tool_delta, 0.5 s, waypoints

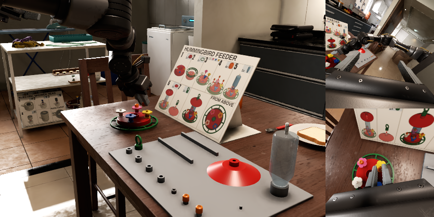R -69 325 1085, 31 81 50, 85 0 -53, 14. L -446 10 1031, 81 7 -58, -52 -36 -78, 110. Base. Camera 422, 0 31 95, 100 0 0

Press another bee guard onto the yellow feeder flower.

R498501534500501500487 L500500500 B500500500
